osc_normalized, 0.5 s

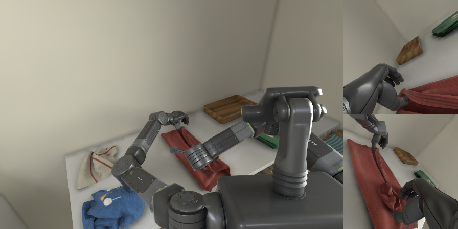R 428 124 50, 19 -10 -98, 87 -44 22, 35, tips 15 22 124, 21 72 125, 4 72 125, -13 72 122, -27 74 109. L 735 196 42, 32 -29 -90, -67 61 -43, 36, tips 15 -22 124, 21 -72 125, 4 -72 125, -13 -72 122, -27 -74 109. Base. Camera -189 249 675, 86 1 -51, -2 -100 -5

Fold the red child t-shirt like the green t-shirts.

[0.096, -0.095, 0.217, 0.086, 0.189, 0.073, 0.27, 0.000, 0.000, 0.000, 0.000, 0.000, 0.000, 0.000, 0.000, 0.000, 0.000, 0.000, 0.000, 0.000, 0.000, 0.000, -0.055, -0.050, 0.191, 0.276, 0.315, -0.004, 0.26, 0.000, 0.000, 0.000, 0.000, 0.000, 0.000, 0.000, 0.000, 0.000, 0.000, 0.000, 0.000, 0.000, 0.000, 0.000, 0.000, 0.000, 0.000]
